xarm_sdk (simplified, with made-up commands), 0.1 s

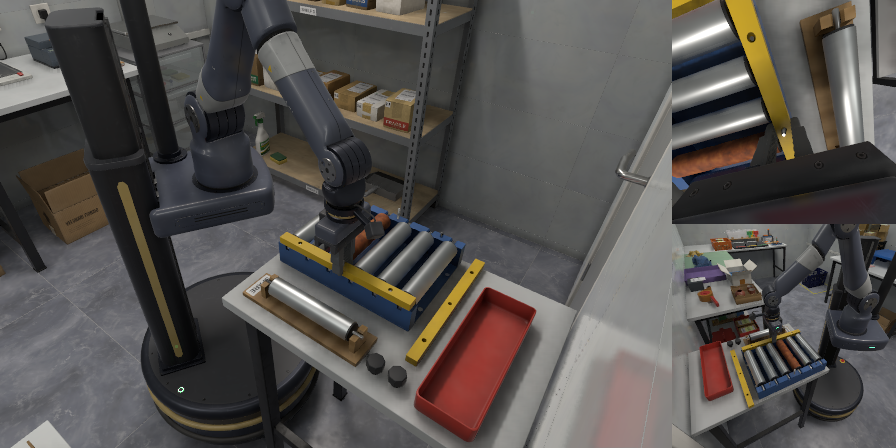R 206 -423 853, 1 -1 -100, -86 -51 0, 22. Base. Camera -48 -989 1430, 31 73 -61, 93 -38 1
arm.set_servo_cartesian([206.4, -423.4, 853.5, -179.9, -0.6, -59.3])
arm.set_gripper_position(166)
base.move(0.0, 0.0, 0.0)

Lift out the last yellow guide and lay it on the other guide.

arm.set_servo_cartesian([206.5, -423.9, 855.0, -179.9, -0.6, -59.3])
arm.set_gripper_position(1)
base.move(0.0, 0.1, 0.0)
